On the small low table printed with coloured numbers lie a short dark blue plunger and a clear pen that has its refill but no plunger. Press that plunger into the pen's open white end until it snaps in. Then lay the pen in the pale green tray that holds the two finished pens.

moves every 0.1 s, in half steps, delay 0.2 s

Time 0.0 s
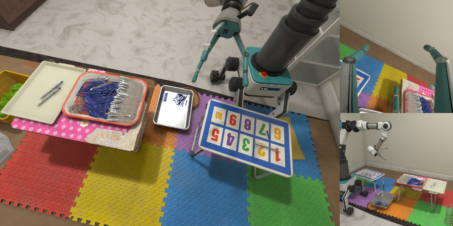C563 R538584326474537411404497527175t500404700i583548700m417548700e504486386

R503502497
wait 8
R505504497500500498500
R517512496501504486500t500506500i495497500m505497500
R532520495500510471500t500512500i490494500m510494500
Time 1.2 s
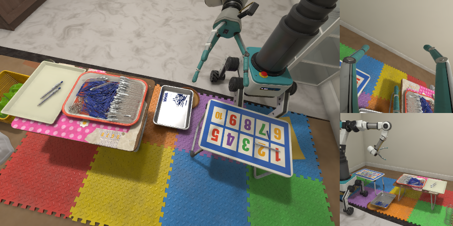C563 R538584326474537411404498527175t500404700i583548700m417548700e504487386

R545526494501514461500t500512500i490494500m510494500
R549528493500516457500t500511500i491495500m509495500
R551528491500516455500t500511500i490495500m510495500
R551530493500516455500t500511500i491495500m509495500
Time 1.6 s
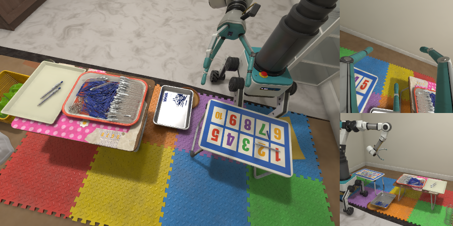C563 R544588325476542412407517533151t500418700i571541700m429541700e504491389

R549528493502516457500t500511500i491495500m509495500
R551528493502518457500t500511500i491494500m509494500
R551528491502518457500t500511500i491494500m509494500
R549530491502518457500t500511500i490494500m510494500
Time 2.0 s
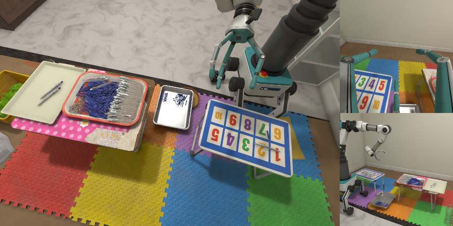C563 R553592324479548415419540542122t500434700i559534700m441534700e505497393

R549530493504518458500t500511500i490495500m510495500
R549530493504520458500t500511500i490495500m510495500
R551528493504522458500t500512500i490494500m510494500
R551528491504522458500t500512493i490494498m510494498
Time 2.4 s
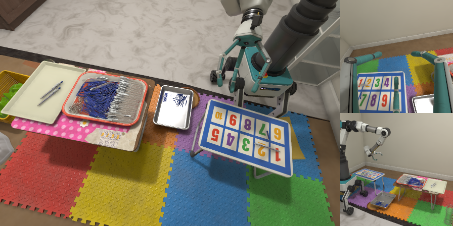C563 R561597323483554418436558551093t500448700i546527700m454527700e506505398

R549528491506522458500t500512482i490494488m510494488
R549528491506522458500t500512471i490494478m510494478
R549528491505522460500t500511477i490494472m510494472
R549530493505524460500t500511487i491495480m509495480
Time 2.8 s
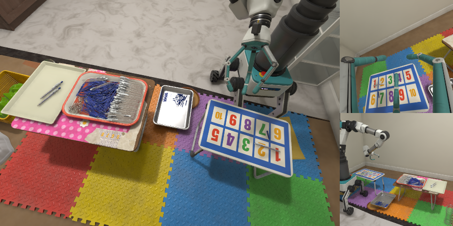C563 R570602323487560421460570559058t500466680i531518687m469518687e508514402

R549528493507524461500t500510497i491495491m509495491
R549528491507524461500t500506499i492496498m508496498
R549528491507524461500t500505500i495497500m505497500
R549528491507526463500t500504500i496497500m504497500
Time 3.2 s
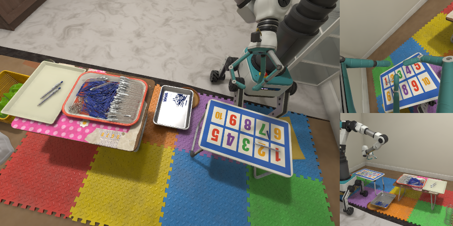C563 R578607322491565425487574566031t500479668i519511668m481511668e512523406

R549528493509526463500t500506497i495497497m505497497
R549528493509528463500t500501500i498499500m502499500
R549528491509528463500
R549528491509528463500
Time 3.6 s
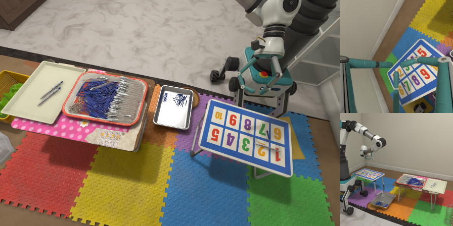C563 R586611321495570429514571569019t500484666i514508666m486508666e517533410

R549528491509528463500
R549528493511528463500
R549528491511530463500
R549528491512530466500
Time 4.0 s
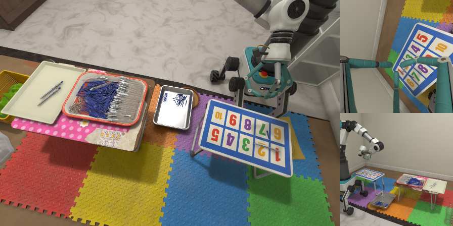C563 R595616320499574433541562567022t500483668i515509668m485509668e523543413

R547530490512530466500
R547530492512530466500
R549528493512530466500
R549528493512530468500
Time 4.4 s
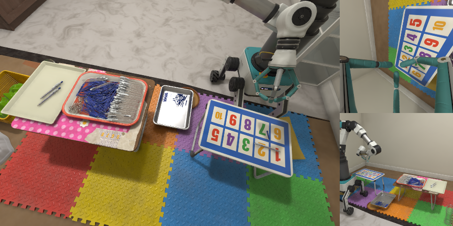C563 R603621320504578437564546562022t500483668i515509668m485509668e531552415

R549528491514532468500
R549528491514532468500
R549528491514532468500
R547530492515532469500
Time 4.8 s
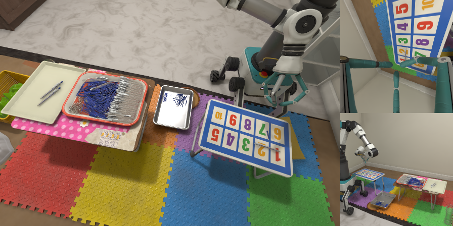C563 R612625319508581442582528551022t500483668i515509668m485509668e540560416

R547530492515532469500
R547530492515532471500
R549530493515534471500
R549528493517534471500
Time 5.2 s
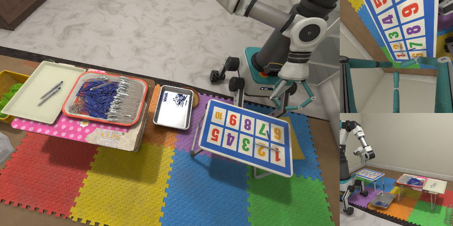C563 R620630318513584447593508535022t500483668i515509668m485509668e550567418

R549528491517534471500
R547528490519534472500
R549530493518534473500
R547528492518532475500
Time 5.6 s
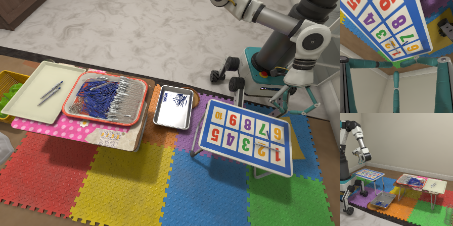C563 R629634317518586453598488515022t500483668i515509668m485509668e561573418

R534520496512522482500
hold
hold
hold
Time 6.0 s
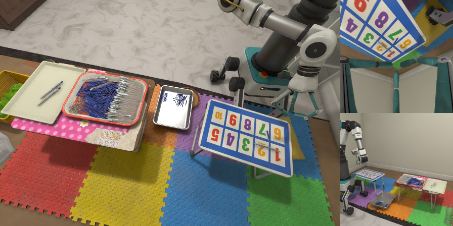C563 R635638317521588457597477500022t500483668i515509668m485509668e569577419

R500504498
hold
hold
hold
R501508496
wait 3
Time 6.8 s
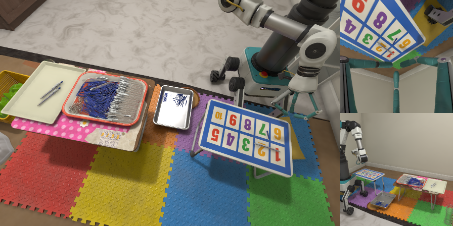C563 R635638317521588457597476499022t500483668i515509668m485509668e569577418

hold
R502514500e490494524
R501530502502500500500e481506518
R501550504e475518513
R501566502502500500500e473526510
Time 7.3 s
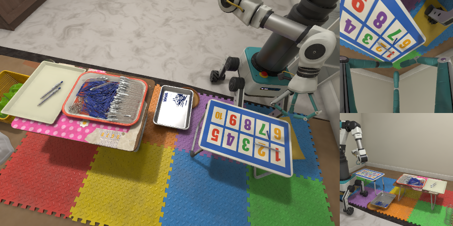C563 R635639317521588457597476499022t500483668i515509668m485509668e569578418

R501568502e475528511
R502562500e478530513
R502560500e480530514
R500554498e484530515
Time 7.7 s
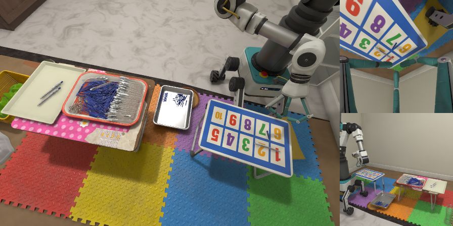C563 R635649318521588458597477499022t500483668i515509668m485509668e565584416

R501552496e484530515
R499546494e485530513
R499534494498500500500e485526513
R499518494e484512515
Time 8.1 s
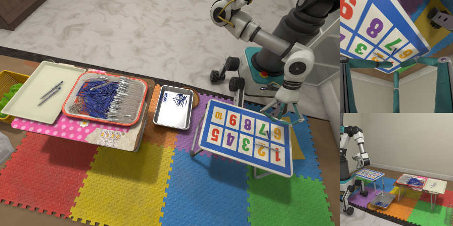C563 R635658317521588458597476499022t500483668i515509668m485509668e564592414

R501506494e488498518
Re492488519
hold
hold
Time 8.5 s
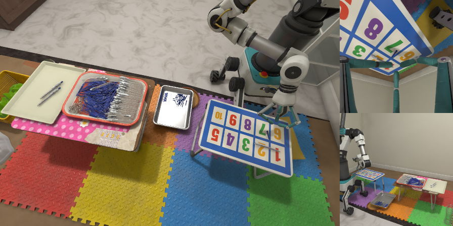C563 R635660316521588457597476499022t500483668i515509668m485509668e562595414

hold
R504516493513500507500
R506528485527500515500
R509536479537500519500
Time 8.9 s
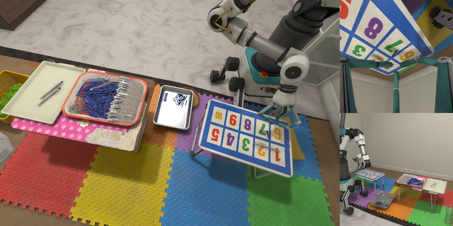C563 R635661316521588457597476499022t500483668i515509668m485509668e563595413

R509538479541500520500
R509540479542500522500
R509544479542500522500
R511552480539500519500
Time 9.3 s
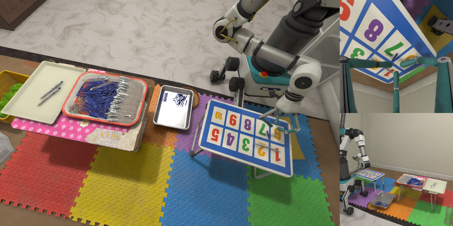C563 R636667315512596476599487495022t500483668i515509668m485509668e573604398

R508558483533500516500
R505558487522500511500
R503554495
R502544499
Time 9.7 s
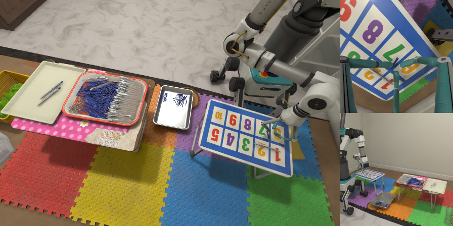C563 R636676313501600497600499493022t500483668i515509668m485509668e583608385

R500534498
R500522498
hold
Rt500502501i498499500m502499500
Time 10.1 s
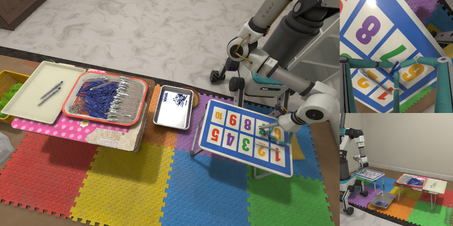C563 R636682313499600500600501493021t500483667i515509667m485509667e584608383

Rt500504501i496498500m504498500
hold
Rt500503501i496498500m504498500
Rt500503502i496498501m504498501
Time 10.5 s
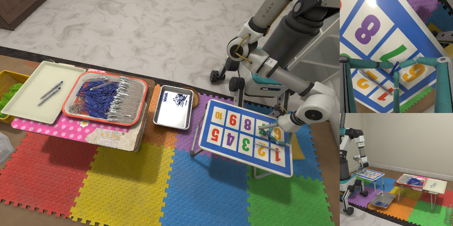C563 R636682313499600500600501493015t500487666i512507667m488507667e584608383

Rt500503502m504498501
Rt500503502i496498501m504498501
Rt500498501i496497500m504497500
Ri496497500m504497500
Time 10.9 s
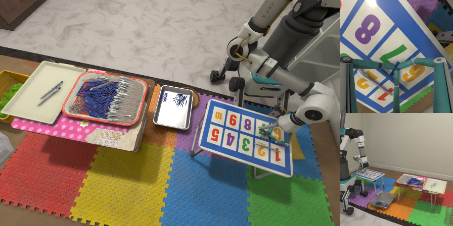C563 R636682313499600500600501493006t500490667i508505667m492505667e584608383

Ri496497500m504497500
Rt500502500i498499499m502499499
Rt500504499i496498497m504498497
hold
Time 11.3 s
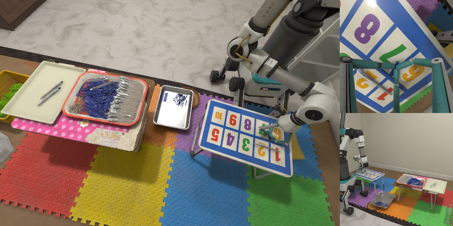C563 R637682313500600500600500493003t500489666i506503667m495503667e584608383

hold
hold
R500496500500494500500
R498482500500486500500
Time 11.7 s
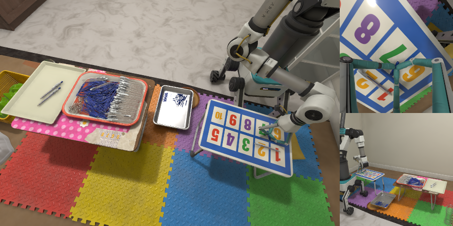C563 R637682313499600500600501493002t500490666i506503666m495504667e584608383

R492466498496476499500
R486456497492468498500
R478460497486462497500
R468470495482458496500
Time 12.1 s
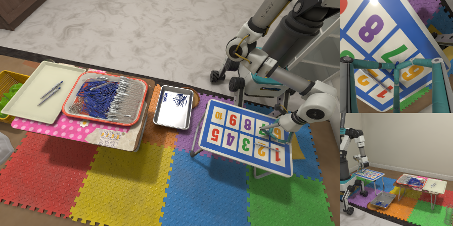C563 R636678312500600498600500503002t500490666i506503667m495504667e580608383

R462480495478458497500
R460486495478458499500
R459490492478458499500
R457492490481458502500
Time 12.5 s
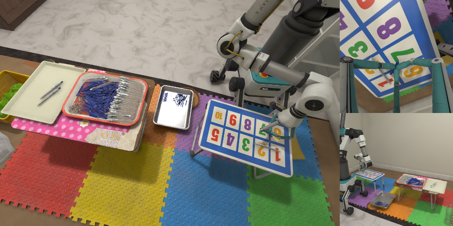C563 R630672311503599488596500526002t500490666i506503667m495504667e566603385

R456494488487456503500
R454498487490454506500
R452502487498454508500
R454506487504454511500
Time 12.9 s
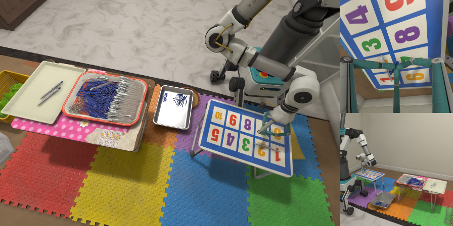C563 R623670309506597478587505550002t500490666i506503667m495504667e552597384

R454508485510456511500
R456510486514456511500
R458514484518458510500
R460518485520458511500
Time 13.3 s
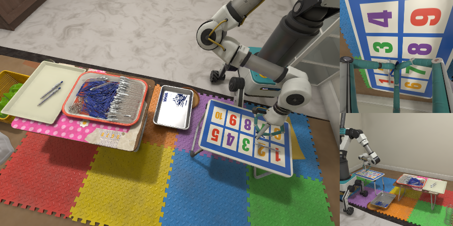C563 R615671307506598482570509571002t500490666i506503667m495504667e544592377

R462524485520458511500
R471532485519458508500
R483542486513464505500
R496548491507474504500
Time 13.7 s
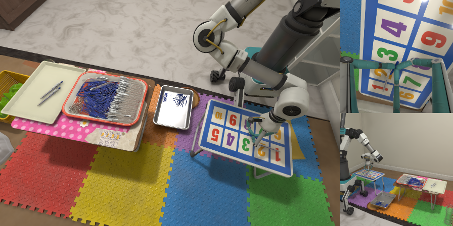C563 R608674306503600494549504587002t500490666i506503667m495504667e541589367

R503538495504486501500
hold
R501510496500498500500
hold
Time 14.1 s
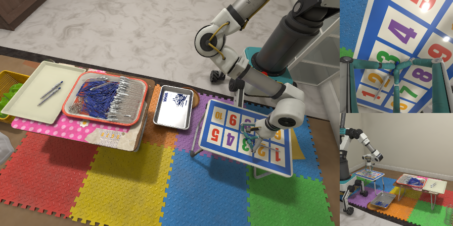C563 R607680305502600499536500593002t500490666i506503667m495504667e542589364

hold
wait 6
R505508497500502500500
R509512496500504500500
R511512496
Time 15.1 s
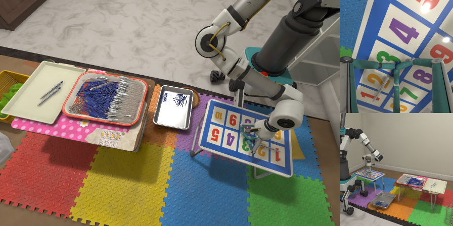C563 R607680304502600499535500594002t500490666i506503667m495504667e542589363

R509508496
R507504496e494500515
R507504496
hold
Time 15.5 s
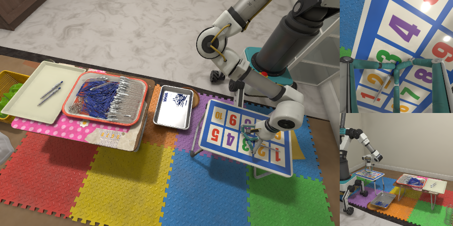C563 R608682304502600499537500593002t500490666i506503667m495504667e544591363

R505504497
R507504497
R507504496
hold
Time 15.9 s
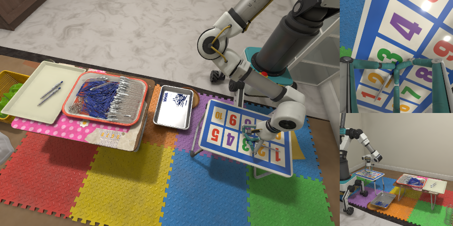C563 R609682303502600499537500593002t500490666i506503667m495504667e545591363

hold
R502504499
hold
hold
hold
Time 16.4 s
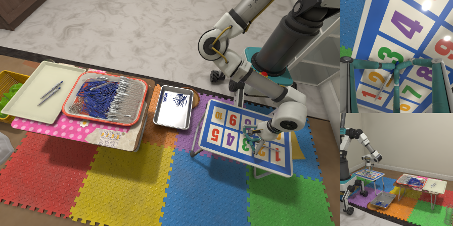C563 R610682303502600499537500593002t500490666i506503667m495504667e545592363

R502504499
R507504497
R509504496
R509504496
R510504494
R511504496
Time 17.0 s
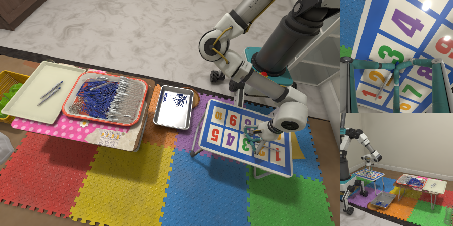C563 R611682303502600499537500593002t500490666i506503667m495504667e546592362

R512504494
R509504496
hold
hold
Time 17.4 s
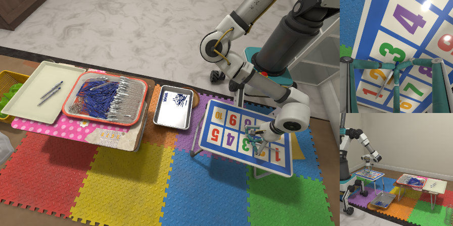C563 R613682302502600499537500593002t500490666i506503667m495504667e548593362

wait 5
Rt500500499i500500499m500499499
Rt500494500i507504500m493503500
Rt500490501i511507501m488506501
Ri511506501m489506501
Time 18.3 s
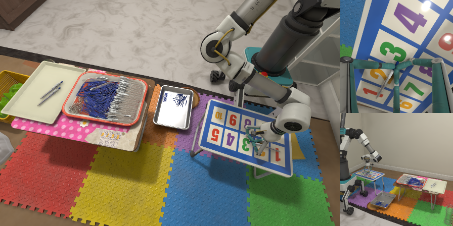C563 R613682302502600499537500593003t500489666i506504667m495504667e548593362

hold
hold
hold
R500504498500498500500
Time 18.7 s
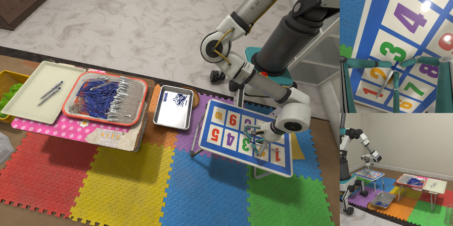C563 R613682302502600499537500593028t500480667i518510667m483510667e548593362

R496504501501484502500
R489504502501470504500
R489504502501460504500
R492504498501454502500
R497504497501454502500
